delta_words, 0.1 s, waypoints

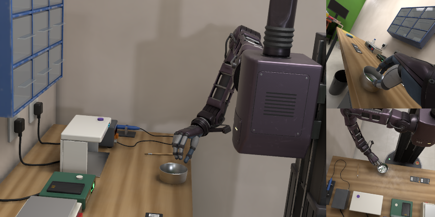R 99 532 1357, -23 85 -47, -66 -50 -56, 22, tips 12 21 105, 20 56 105, 5 57 105, -8 34 56, -18 33 50. Camera 594, 2 27 96, 100 -7 0

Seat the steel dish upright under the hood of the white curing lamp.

R right 2 away 2 tipnear 3 ccw 1 tipleft 2 close 17t501509497i500495498m500495498l500500498
